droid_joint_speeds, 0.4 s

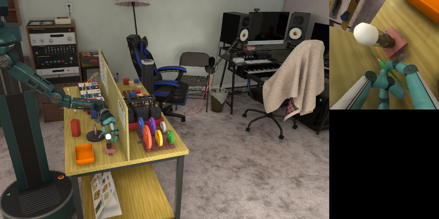R joints -63 40 42 -82 -61 -87, 503 452 875, 63 2 -78, -78 -2 -63, 20, tips 0 29 103, 11 6 153, -11 7 153. Torso joints 688. Base. Camera 1860 -68 1792, -75 49 -45, 54 84 3

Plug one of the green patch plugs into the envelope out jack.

[0.00, -0.01, 0.03, 0.01, 0.00, -0.02, 0.96, 0.000, 0.000, 0.000, 0.000, 0.000, 0.000, 0.000, 0.000, 0.000, 0.090, 0.000, 0.000, 0.000]
